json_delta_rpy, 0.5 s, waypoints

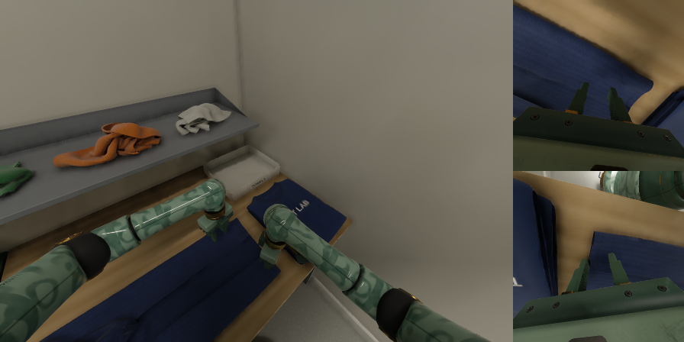R 379 -45 50, -3 8 -100, -90 43 6, 36. L 462 136 63, -5 3 -100, 78 -63 -5, 36. Base. Head 0 40. Camera 133 0 640, 77 0 -64, 0 -100 0

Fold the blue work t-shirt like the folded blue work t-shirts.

{"right": {"position": {"x": -8.4, "y": -6.5, "z": -17.7}, "rotation": {"roll": -2.4, "pitch": 3.7, "yaw": -23.2}}, "left": {"position": {"x": 68.5, "y": -59.1, "z": -27.7}, "rotation": {"roll": 2.0, "pitch": 1.9, "yaw": -10.4}}, "base": {"forward": -0.1, "left": 0.0, "turn_left": 0.0}}
